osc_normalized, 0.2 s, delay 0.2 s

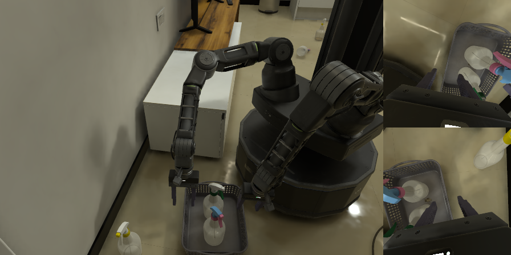R 611 -67 160, 13 12 -98, 81 -59 3, 62. L 415 92 159, 1 -22 -98, 80 -59 13, 62. Camera 927 495 1072, -42 -65 -64, -83 55 -2

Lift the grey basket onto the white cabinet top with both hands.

[0.004, 0.001, -0.067, 0.000, 0.000, 0.000, -0.12, 0.004, -0.010, -0.062, 0.000, 0.000, 0.000, -0.12]
